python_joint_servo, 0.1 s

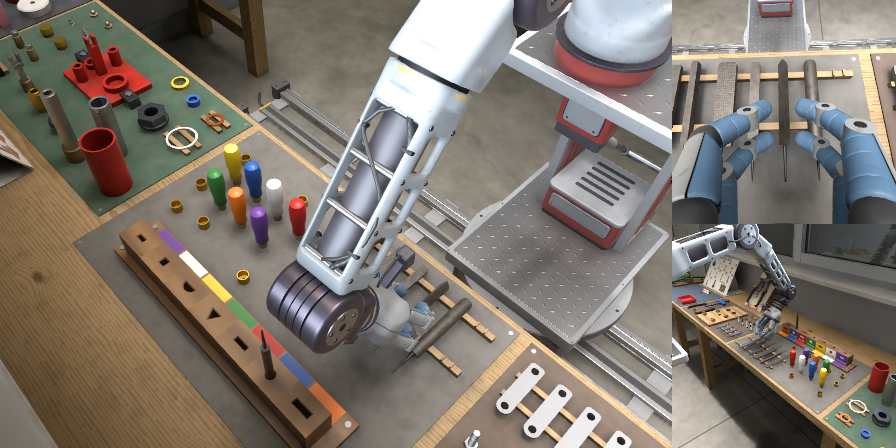R joints -4 68 74 2 77 -87, 721 43 63, -63 0 -78, 0 100 0, 21, tips 18 -19 146, 18 19 146, -18 19 147, -18 -19 147. Torso joints 532. Camera 1086 286 786, -44 -45 -78, -72 69 0
arm.servo_j([-0.064, 1.191, 1.286, 0.041, 1.347, -1.525])
arm.gripper.move(0.021)
arm.move_thumb(0.018, -0.019, 0.146)
arm.move_index(0.018, 0.019, 0.146)
arm.move_middle(-0.018, 0.019, 0.147)
arm.move_ring(-0.018, -0.019, 0.147)
torso.move(0.532)

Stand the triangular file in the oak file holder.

arm.servo_j([-0.064, 1.205, 1.269, 0.042, 1.362, -1.525])
arm.gripper.move(0.022)
